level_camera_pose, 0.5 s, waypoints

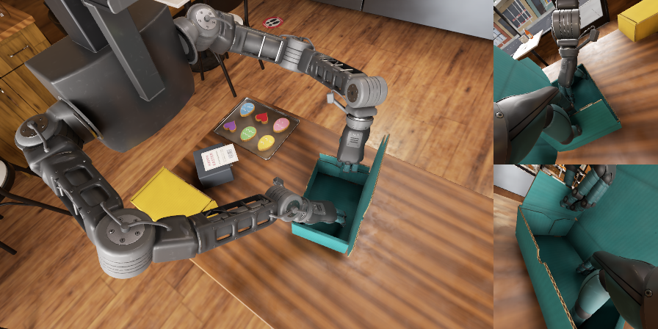R 103 822 340, 1 100 0, 99 -1 13, 96, tips 15 -12 123, 21 104 125, 4 106 126, -13 107 121. L 185 718 476, 7 98 19, 32 -21 92, 0, tips 15 -40 123, 22 -51 124, 4 -54 125, -12 -56 122. Base. Camera 839, -12 82 56, 99 14 0
R526706335501600500599499513096t500500500i500500500m500500500r500500500 L546680369507598519532479592000t500500500i500500500m500500500r500500500 B500500500

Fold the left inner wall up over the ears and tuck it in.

R524709335495600500599505514096t500501500i501501500m499495502 L545680368507598519531480593000t504474487i497514493m500509495r501509496 B500499500
